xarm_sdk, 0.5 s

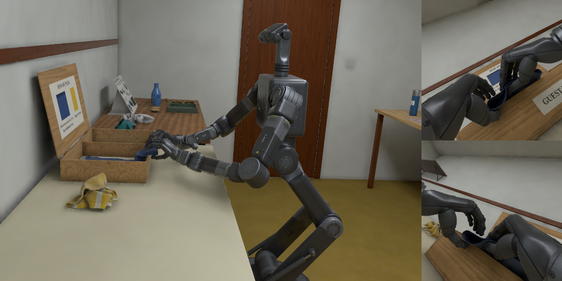R 569 8 943, 70 59 -41, 31 26 91, 0, tips 15 38 124, 21 53 126, 3 50 126, -12 47 122, -27 49 110. L 565 57 932, 85 -34 -41, -38 15 -91, 33, tips 15 -21 124, 21 -69 125, 4 -69 126, -13 -70 122, -28 -70 109. Base. Camera 448 1896 1447, -8 -97 -24, -100 7 5
right.set_servo_cartesian([568.5, 8.4, 942.7, 114.0, -0.1, 130.1])
right.set_gripper_position(0)
right.move_thumb(15.2, 37.6, 124.4)
right.move_index(21.1, 52.5, 126.3)
right.move_middle(2.6, 50.3, 125.9)
right.move_ring(-12.4, 47.2, 121.7)
right.move_little(-27.1, 49.0, 109.6)
left.set_servo_cartesian([564.7, 56.5, 931.6, -114.0, 0.1, -112.1])
left.set_gripper_position(295)
left.move_thumb(15.2, -21.1, 124.3)
left.move_index(20.7, -69.5, 125.2)
left.move_middle(3.9, -69.5, 125.6)
left.move_ring(-12.5, -70.5, 121.6)
left.move_little(-27.9, -70.2, 109.0)
base.move(0.0, 0.0, 0.0)

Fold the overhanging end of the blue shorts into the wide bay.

right.set_servo_cartesian([568.4, 8.4, 942.7, 114.1, -0.1, 130.1])
right.move_thumb(21.1, 80.0, 99.6)
right.move_index(18.5, 24.8, 112.1)
right.move_middle(5.4, 36.8, 118.0)
right.move_ring(-12.3, 46.9, 121.6)
right.move_little(-27.1, 48.9, 109.6)
left.set_servo_cartesian([564.2, 56.7, 935.8, -114.0, 0.1, -112.1])
left.set_gripper_position(148)
left.move_thumb(15.3, -29.4, 124.3)
left.move_index(20.7, -60.9, 125.2)
left.move_middle(3.9, -57.9, 125.6)
left.move_ring(-12.5, -60.8, 121.6)
left.move_little(-28.0, -60.5, 109.0)
base.move(0.1, 0.0, 0.0)
